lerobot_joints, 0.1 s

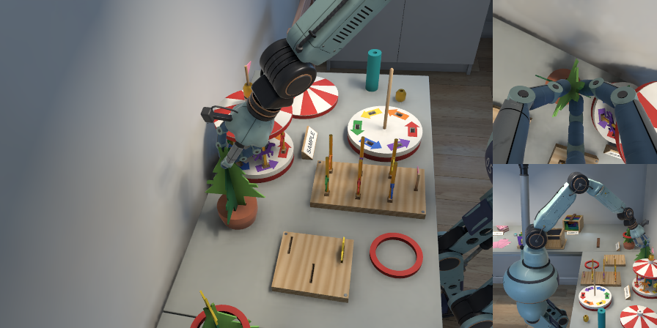R joints 0 31 96 -28 17 137, 642 -34 192, 51 -13 -85, -37 -93 -8, 8, tips 0 -14 146, 11 5 145, -8 7 143. Torso joints 282. Base. Camera 591 633 832, 2 -71 -71, -99 10 -12
{"j1.pos": 0.1, "j2.pos": 30.8, "j3.pos": 95.7, "j4.pos": -27.9, "j5.pos": 16.5, "j6.pos": 137.5, "grip.pos": 6, "thumb_x.pos": 0.0, "thumb_y.pos": -14.4, "thumb_z.pos": 146.1, "index_x.pos": 10.8, "index_y.pos": 5.3, "index_z.pos": 145.4, "middle_x.pos": -7.9, "middle_y.pos": 6.6, "middle_z.pos": 143.3, "t1.pos": 281.9, "forward.pos": 0.0, "left.pos": 0.0, "turn_left.pos": 0.0}

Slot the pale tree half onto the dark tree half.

{"j1.pos": 0.1, "j2.pos": 29.8, "j3.pos": 95.5, "j4.pos": -26.1, "j5.pos": 17.7, "j6.pos": 135.5, "grip.pos": 8, "thumb_x.pos": 0.0, "thumb_y.pos": -15.1, "thumb_z.pos": 146.1, "index_x.pos": 12.8, "index_y.pos": 6.3, "index_z.pos": 145.4, "middle_x.pos": -9.9, "middle_y.pos": 6.6, "middle_z.pos": 144.3, "t1.pos": 281.9, "forward.pos": 0.0, "left.pos": 0.0, "turn_left.pos": 0.0}
